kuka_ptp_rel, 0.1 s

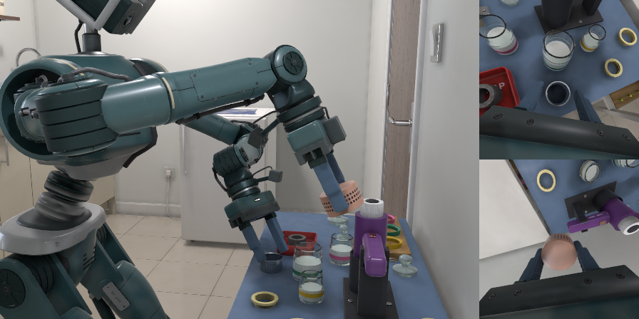R joints 96 56 -85 101 -106 82 -130, 555 -286 229, 45 -5 -89, 9 100 -1, 56. L joints 63 21 -88 114 -146 75 62, 423 -43 40, 47 -31 -83, -54 -84 0, 60. Torso joints 345. Base. Camera 544 -1045 435, -18 96 -20, 98 18 0

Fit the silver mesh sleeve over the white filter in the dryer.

R: GRIP(46.9)
L: PTP_REL {A1 -0.46, A2 -0.03, A3 -0.35, A4 -0.48, A5 -0.57, A6 -0.52, A7 0.00}
L: GRIP(57.4)
